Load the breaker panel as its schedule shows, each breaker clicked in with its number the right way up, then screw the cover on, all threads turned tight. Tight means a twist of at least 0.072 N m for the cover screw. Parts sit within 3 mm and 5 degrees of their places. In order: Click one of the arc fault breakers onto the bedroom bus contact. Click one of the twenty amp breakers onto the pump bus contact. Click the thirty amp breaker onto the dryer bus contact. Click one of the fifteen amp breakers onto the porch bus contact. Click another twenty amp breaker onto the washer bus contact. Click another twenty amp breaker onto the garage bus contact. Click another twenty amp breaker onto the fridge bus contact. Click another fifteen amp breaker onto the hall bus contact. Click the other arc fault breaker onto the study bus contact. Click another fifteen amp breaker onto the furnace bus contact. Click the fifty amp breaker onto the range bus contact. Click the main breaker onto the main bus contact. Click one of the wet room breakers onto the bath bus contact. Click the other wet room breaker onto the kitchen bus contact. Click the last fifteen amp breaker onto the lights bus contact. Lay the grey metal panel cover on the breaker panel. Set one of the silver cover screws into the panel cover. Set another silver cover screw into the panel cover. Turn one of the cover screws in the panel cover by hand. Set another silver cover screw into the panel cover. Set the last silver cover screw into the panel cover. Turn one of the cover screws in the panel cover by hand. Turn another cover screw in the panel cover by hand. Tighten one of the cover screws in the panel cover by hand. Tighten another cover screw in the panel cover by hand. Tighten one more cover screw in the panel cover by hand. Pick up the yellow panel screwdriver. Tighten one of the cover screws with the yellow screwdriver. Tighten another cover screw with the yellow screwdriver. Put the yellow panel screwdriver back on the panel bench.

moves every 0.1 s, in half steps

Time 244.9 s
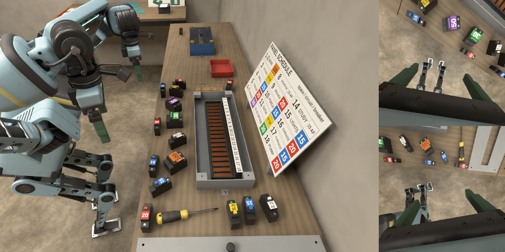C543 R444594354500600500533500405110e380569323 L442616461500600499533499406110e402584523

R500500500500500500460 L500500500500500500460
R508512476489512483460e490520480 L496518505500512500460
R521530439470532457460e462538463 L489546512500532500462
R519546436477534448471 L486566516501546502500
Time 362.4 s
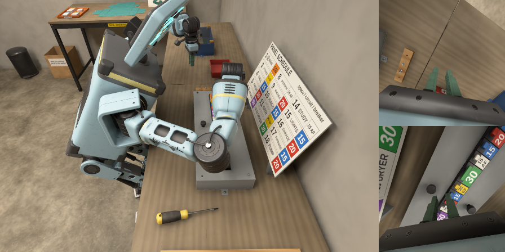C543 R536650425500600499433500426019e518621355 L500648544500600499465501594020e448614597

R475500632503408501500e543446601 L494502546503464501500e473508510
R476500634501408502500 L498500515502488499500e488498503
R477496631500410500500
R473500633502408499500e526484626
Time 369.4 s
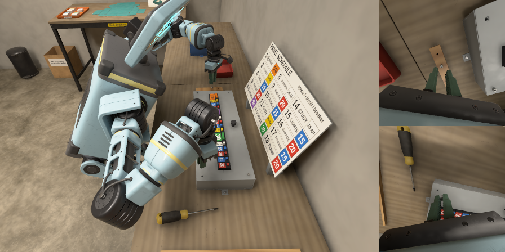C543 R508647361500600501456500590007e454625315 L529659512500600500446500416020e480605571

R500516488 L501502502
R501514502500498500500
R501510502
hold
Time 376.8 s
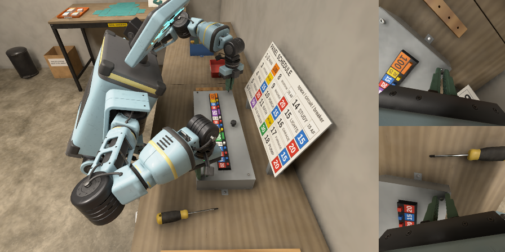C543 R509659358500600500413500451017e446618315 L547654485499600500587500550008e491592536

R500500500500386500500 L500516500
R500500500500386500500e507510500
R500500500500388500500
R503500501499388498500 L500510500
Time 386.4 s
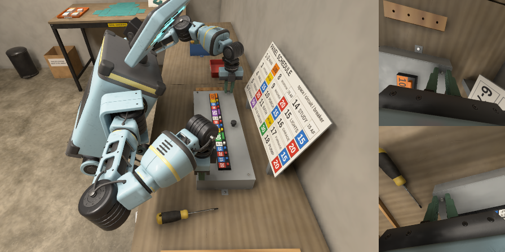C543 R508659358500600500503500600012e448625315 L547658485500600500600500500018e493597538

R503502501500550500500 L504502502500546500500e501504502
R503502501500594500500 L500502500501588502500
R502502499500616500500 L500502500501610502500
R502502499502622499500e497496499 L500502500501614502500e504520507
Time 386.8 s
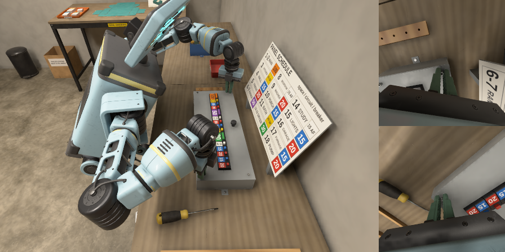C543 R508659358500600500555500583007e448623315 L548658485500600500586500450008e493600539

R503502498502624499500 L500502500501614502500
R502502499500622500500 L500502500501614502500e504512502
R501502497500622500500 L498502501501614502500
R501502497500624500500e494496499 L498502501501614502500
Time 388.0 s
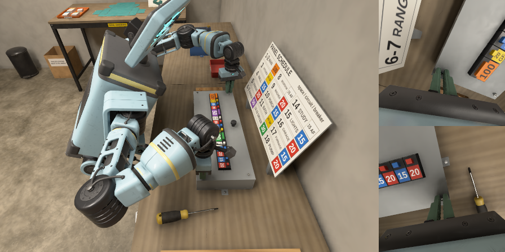C543 R509659358500600500489500401007e447620315 L548658485500600500401500489008e496608541

R497502499501624502500 L499504503501614502500
R498502501503622501500 L501504502501614502500e502506499
R498502501503622501500 L501504502501612502500
R498502501503622501500e497494502 L501504502501612502500
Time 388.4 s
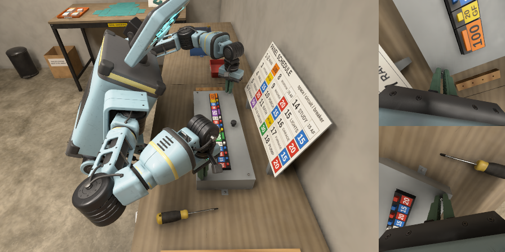C543 R509659358500600500416500446007e446618315 L548658485500600500425500566008e496610541

R498502501501622502500 L500504500501614502500
R499502503501622502500 L500504500501614502500e502508499
R499502503503622501500 L500504500501614502500
R499502503502614499500e496494500 L500504500501614502500
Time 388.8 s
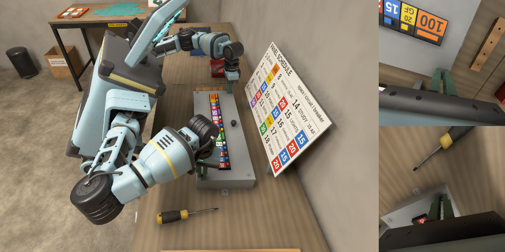C543 R509659358500600500405500531007e446616316 L547658485500600500498500600008e496612542

R501502502500574500500 L502504499499614503500
L502504499499606503500e500506500
L502504499501566502500
R501502502502500499500 L501504497500524500500
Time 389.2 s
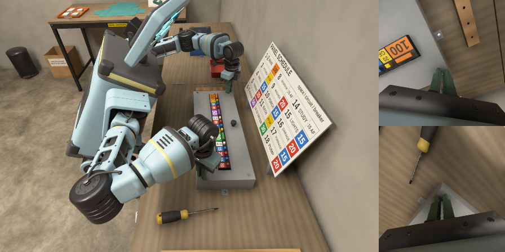C543 R509659358500600499420500560007e446616316 L548658485500600500562500578008e497613541

hold
hold
R501502502500500500510 L501504497500500500510
hold
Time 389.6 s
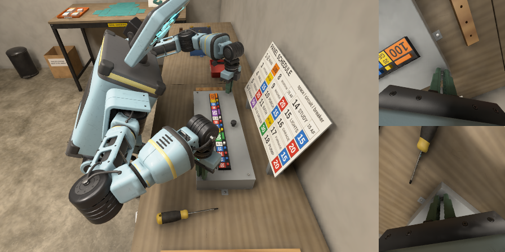C543 R509659358500600499420501560017e446616316 L548658485500600500564500577012e497613541

hold
L498504497
R501502502502492499500 L498504497500492500500
R501502502500452500500 L498504497500452500500
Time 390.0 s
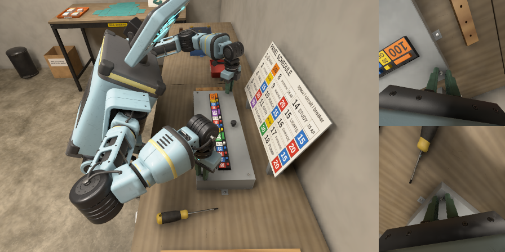C543 R509659358500600500419501559017e446616316 L548658485500600500563500578017e497613542

R500502500500408500500e502508499 L500504496500406500500e496496498
R502504499500388500500 L503504498500382500500
R502504499500384500500 L504504500501378497500
R502504499497382499500e503510498 L502504499501378497500e496490500
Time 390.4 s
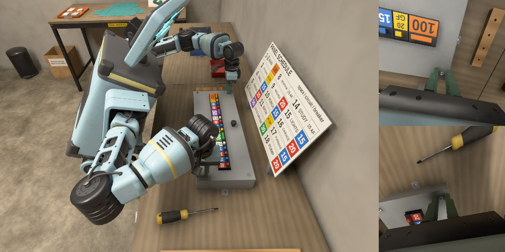C543 R508659358500600500401500488018e446617315 L547658485500600500491500600018e496613541

R502504496499382498500 L503504501502378499500
R502504496499382498500 L504504502502378499500
R504504495497384499500e502510499 L504504500502380499500e497490499
R503504498497382499500 L503504501502378499500
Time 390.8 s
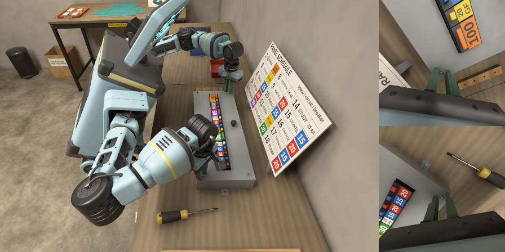C543 R508659358500600500445500417017e446619315 L547658485500600500417500556017e496611541

R503504498500382500500 L504504502502378499500e497488499
R504504500500382500500 L504504502502378499500
R504504500499382498500e502510499 L504504502502380499500e496486500
R504504500499382498500 L504504502502380499500
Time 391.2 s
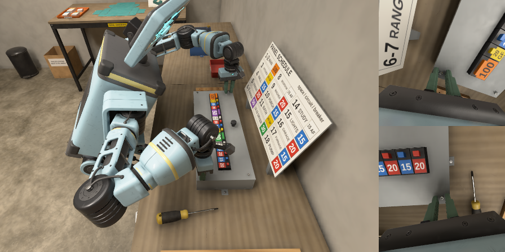C543 R508659358500600500527500404017e447620315 L547658485500600500404500471018e496608541

R504504500499382498500 L504504502502378499500
R503504498500382500500e502508499 L503504498499378498500e498486497
R501504497498384501500 L503504498501380497500
R501504497497382499500 L503504498502380499500e495484496
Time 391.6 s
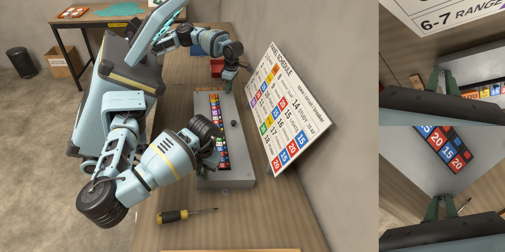C543 R509659358500600500586500449017e448622315 L547658485500600500452500412018e495605541

R502504499497382499500 L503504498502380499500
R503504498499384498500e500508500 L504506500501378497500e497486495
R502504496500382500500 L504506500501378497500
R502504496499382498500 L506506501499380498500e495482496
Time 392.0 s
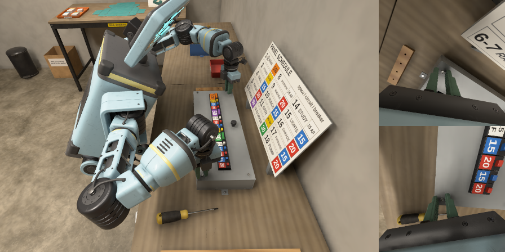C543 R508659358500600500591500542017e448623315 L547658485500600500547500412018e494602540

R503504498499382498500 L507506500500380500500
R503504498499382498500e503510501 L506504501502378499500
R503504498497390499500 L504504502502386499500
R506504498499432498500 L504506502502428499500
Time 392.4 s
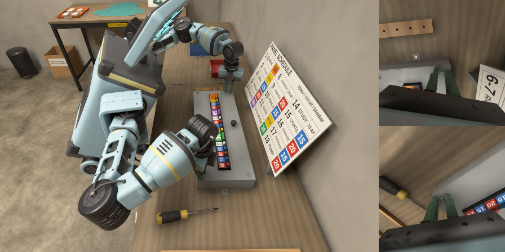C543 R508659358500600500529500596017e448625315 L547658485500600500598500479017e493599539

R504504500500474500500
hold
hold
R504504500502500499482 L505504504502500499483
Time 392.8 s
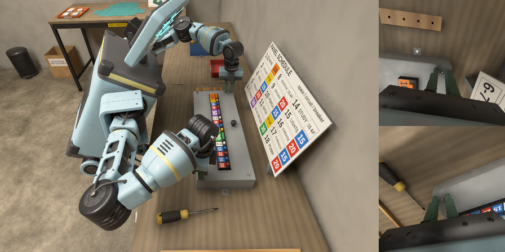C543 R508659358500600500517500599017e449624315 L547658485500600500600500490017e493598539

R504504500502508499500 L505504504503508501500
R504504500502550499500 L504504502501548502500e502504499
R503504501500594500500 L504504502501594502500
R503504501500614500500 L502506503501618502500
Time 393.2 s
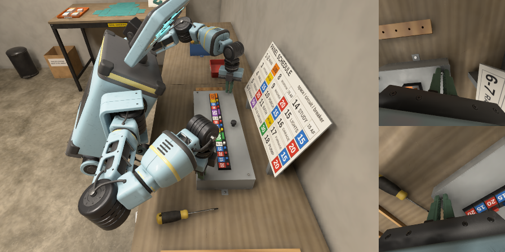C543 R509659358500600500539500592008e448624315 L548658485500600500595500468008e493599539

R503504501500618500500e497496499 L502506503501622502500e504518507
R502504499500620500500 L501506502501622502500
R502504499502620499500 L501506502501622502500e506514501
R502504499502620499500 L501506502501624502500
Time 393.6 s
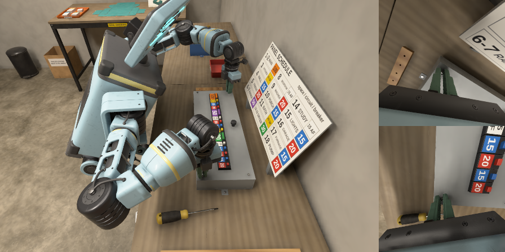C543 R509659358500600500598500520008e448622315 L548658485500600500526500403008e494603540

R502504499503620501500e498498501 L499506503502624503500
R502504499501620502500 L500506504502624503500
R502504499501620502500 L500506504503622501500e504512502
R502504499501620502500 L500506504503622501500
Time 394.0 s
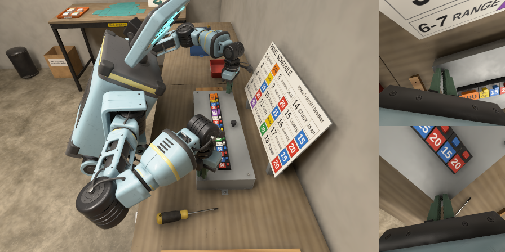C543 R509659358500600500579500439008e448622315 L548658485500600499441500419008e495606541

R502504499501620502500e494494499 L500506504502624503500
R502504499500620500500 L500506504502624503500
R500504500500620500500e496496500 L500506504503622501500e504510502
R500504500503620501500 L500506504503622501500
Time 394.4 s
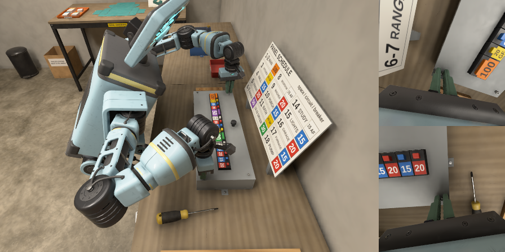C543 R509659358500600500505500400008e447620315 L548658485500600500400500494008e496609541

R500504500503620501500 L503506505501622502500e501508502
R500504500501620502500 L503506505501622502500
R500506500501620502500e498496501 L503506505501622502500
R501506502503620501500 L503506505501622502500
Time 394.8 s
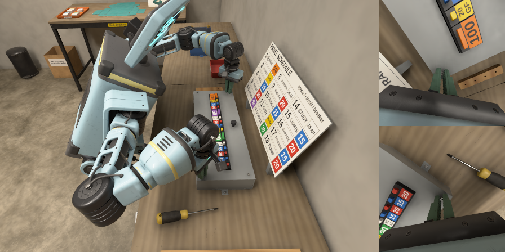C543 R509659358500600500427500431008e447619315 L547658485500600500432500573008e496611541

R501504502503620501500 L503506505501622502500e503506498
R501504502501620502500e494492499 L504506502503624501500
R501504502501620502500 L504506502501624502500
R501506502503618501500e497492502 L504506502501622502500
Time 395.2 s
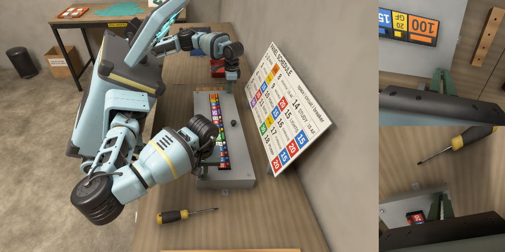C543 R509659358500600500401500511008e446617315 L547658485500600500514500599008e496613541

R501506502503612501500 L504506502501614502500
R501506502502572499500 L504506502501574502500
R503506501500528500500 L503506501500530500500
hold
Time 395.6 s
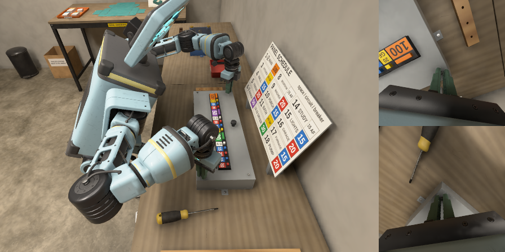C543 R509659358500600500419500559008e446616316 L548658485500600500563500578008e497614541

hold
R503506501500502500510 L503506501502502499510
hold
hold
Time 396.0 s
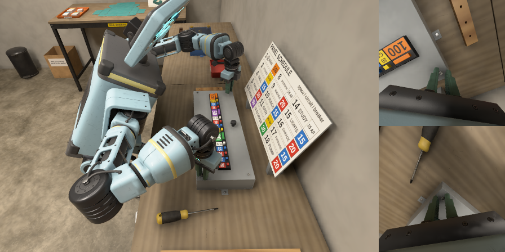C543 R509659357500600499420501559017e446616316 L548658486501600501563499578017e497614542

hold
R500506504503494501500 L500506496501494502500
R500506504502456499500e503508501 L500506496500454500500e500494496
R499506503500414500500 L500506496499412498500
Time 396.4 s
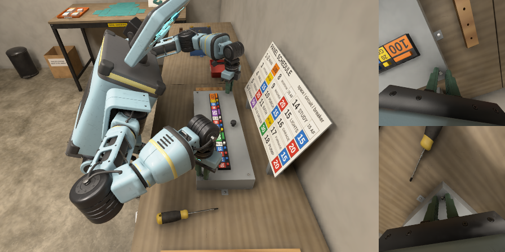C543 R509659358501600500412500548018e446616316 L548658486500600501552499586018e497613541

R500506500500392500500 L502506496499388498500
R501506497500388500500e499510498 L504506500502382499500e499494498
R502506496499386498500 L504506500502382499500
R502506496499386498500 L504506500501382497500e498492501
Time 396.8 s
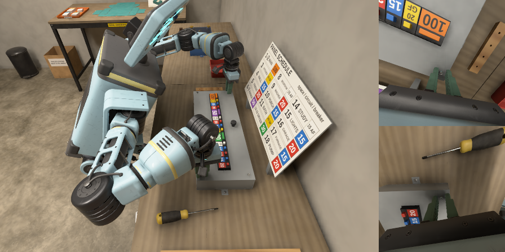C543 R509659358500600501402500481018e446618315 L547658485500600500482500598018e496612541

R504506495497386499500 L506506501501382497500
R505506497499386498500 L507506503503382498500e497490499
R506504498499386498500e502506499 L507506503502382499500
R506504498499386498500 L506506501502382499500
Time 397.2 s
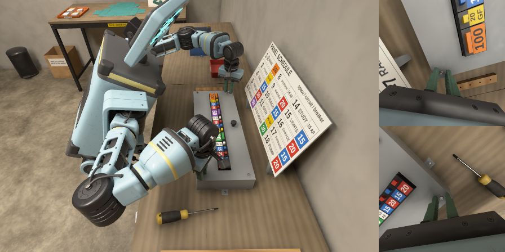C543 R508659358500600500458500409018e447619315 L547658485500600500409500541018e496610541

R504504500499386498500 L504506502502382499500e500490496
R504504500499386498500 L505506504502382499500
R504504500499386498500 L504506507502382499500e497486499
R506504501499386498500e502508499 L504506502502382499500e498486497
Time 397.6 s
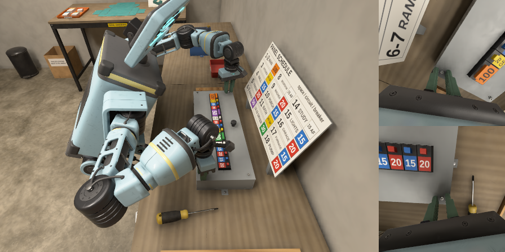C543 R509659358500600500539500408018e447620315 L547658486500600500410500457018e495608541

R502504499499388498500 L503506498502382499500
R501504497500388500500 L505508497501382497500e500492496
R501504497500386500500 L505508497501384497500e497484495
R501504497497386499500 L505508497501384497500
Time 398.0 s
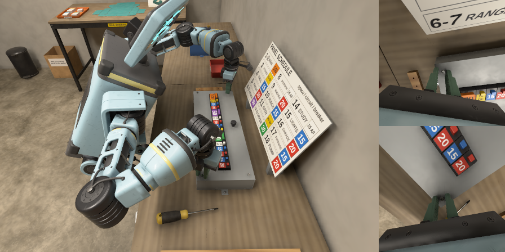C543 R509659358500600501594500467018e448622315 L547658486499600500473500404018e495605541

R503504498497386499500e502506499 L508508497501382497500
R503504498497388499500 L507508500501382497500
R503504498499386498500e502510499 L507508503502382496500e497486495
R503504498499394498500 L505508504503382498500e494482494
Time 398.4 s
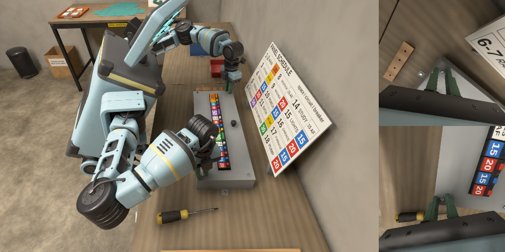C543 R508659358500600500588500547018e448623315 L547658485500600500555500417018e494602540

R505504497499432498500 L507508503502382499500e496484493
L507508503502390499500e496486493
L507508503502428499500
L505508504502472499500
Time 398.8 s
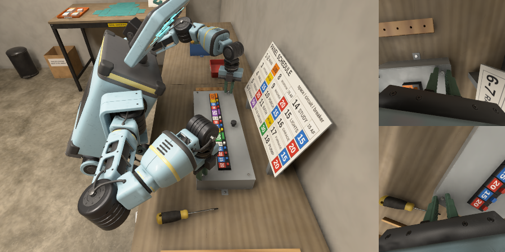C543 R508659358500600500570500571018e448624315 L547658484500600500597500474017e493599539

hold
hold
R504504502500500500482 L507508507504500500483
R505504504500508500500 L509508506504508500500
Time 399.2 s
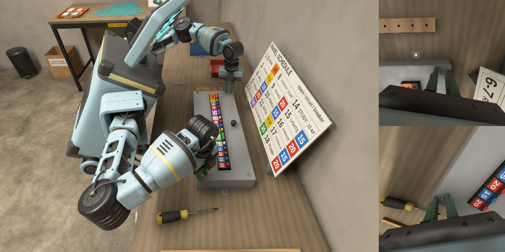C543 R508659358500600500570500571012e448624315 L548658485500600500597500477015e493599539

R505504504500546500500 L506508506503548501500
R504504502502588499500 L505508504501590502500e507516503
R504504502502610499500 L505508504501612502500e505514504
R504504502500616500500 L504508502501618502500e506520506
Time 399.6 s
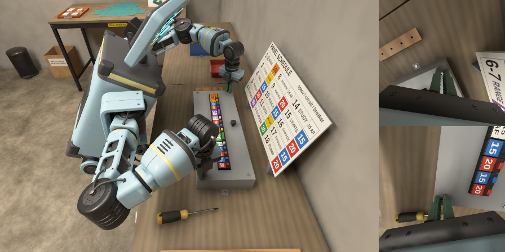C543 R509659358500600500596500527007e448623315 L548658485500600500572500430008e494601539

R503504501501616502500 L502508503502620503500e507520503
R503504501503616501500 L502508503502620503500e503518505
R503504501502616499500 L502508503502620503500e504516502
R503504501500616500500 L502508506502620503500e504516502
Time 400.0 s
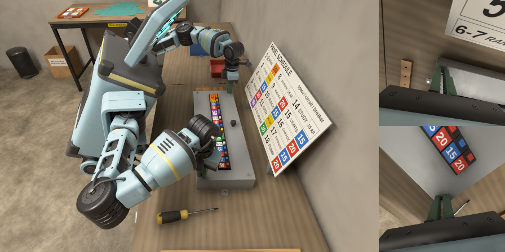C543 R509659358500600500590500456008e448622315 L548658485500600500505500400008e495604540

R503504501500616500500 L502508506502620503500e504516502
R503504501502614499500 L502508506504620502500e504516502
R501504502502614499500 L503508508504620502500e502514503
R502504503501616502500 L503508508504618502500e504514500
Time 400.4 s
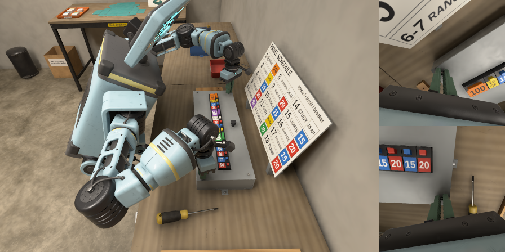C543 R509659358501600500518500402008e447621315 L548658484500600500420500440008e495607541

R502504503501616502500 L504508510504618502500e504514500
R502504503503616501500 L504508510504620502500e503512501
R502504503502614499500 L504508510501618502500e502510503
R502504503502614499500 L505508508501618502500e502512503
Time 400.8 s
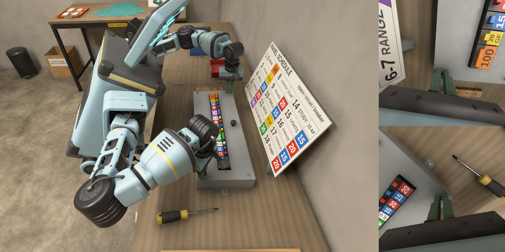C543 R509659358500600500439500421008e447620315 L548658484500600500402500521008e496609541

R502504503503616501500 L506508510503618501500e504516502
R502504503503616501500 L508508509503620501500e503512501
R502504503503616501500 L508508509503620501500e503512501
R502504503501614502500 L507508507503618501500e501510502
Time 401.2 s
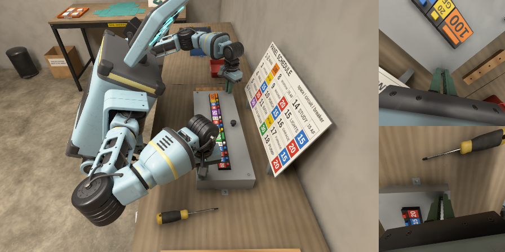C543 R509659358500600500402500481008e447618315 L547658485500600500444500583008e496612541

R502506503501616502500 L509508506503618501500e502508499
R504506502502610499500 L509508506501620502500e503508498
R504504502502570499500 L509508506501620502500e503508498
R502506503501528502500 L509508504501610502500e500508500
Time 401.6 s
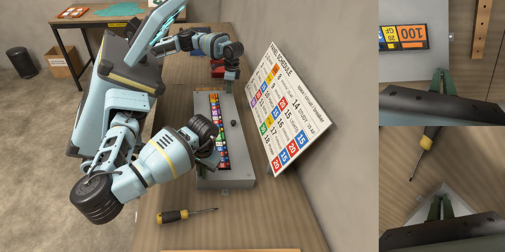C543 R509659358501600500418501557007e446616316 L547658485499600501536500593008e497613541

L509508504502570499500
L508508502502528499500
hold
hold
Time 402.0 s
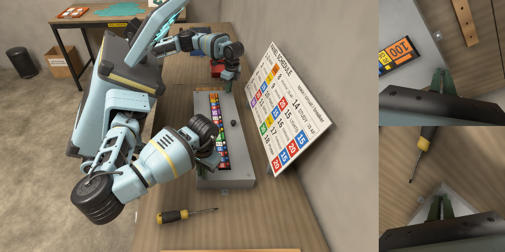C543 R509659358500600499420501560007e447617316 L547658485499600501562500578008e497613541

R502506503502502499510 L508508502501502497511
hold
R501506502501500502500
hold
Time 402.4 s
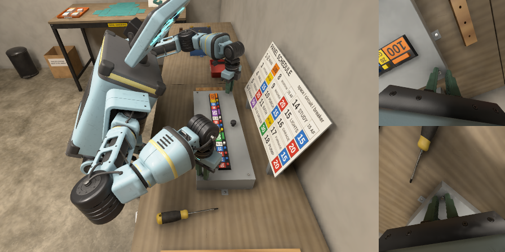C543 R509659358501600499420501560017e446617316 L548658486500600501563499578019e497613541

hold
hold
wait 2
R501500502500498500500 L502508496500494500500
R508480502500480500500 L502508496500456500500
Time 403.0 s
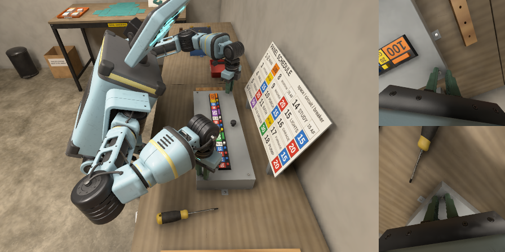C543 R509659358500600499419501559017e447617316 L548658486500600501562499578019e497613541

R517458501500456500500 L502508496499414498500
R524462501500428500500e533504500 L503508498501392497500e497494499
R529478501500406500500e534504502 L506508498502386496500e499490498
R531490500500398500500 L507508500502384496500e499494498
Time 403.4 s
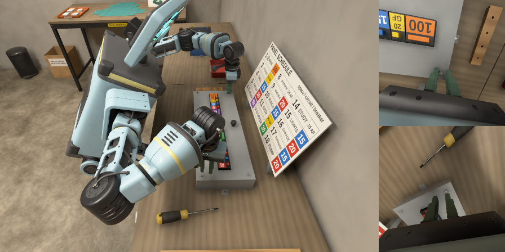C543 R513652358501600500401501514017e453618316 L548658485500600501495499600019e496612541

R531494500500394500500 L506508501501384497500e497492502
R532498501498394501500 L507508503501386497500
R532498501497396499500 L507508503502386496500
R532498501499396498500 L506508506502386496500
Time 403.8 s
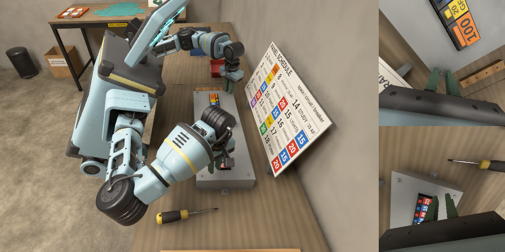C543 R519651358500600500414500448017e460621316 L548658485499600500430500571018e496611541

R531500500500394500500 L506508506502386496500e501492497
R531500500497394499500 L506508506503384498500e498488497
R532500501497394499500 L507508507503384498500e498488497
R530500502499396498500 L503508505502386499500e496490500
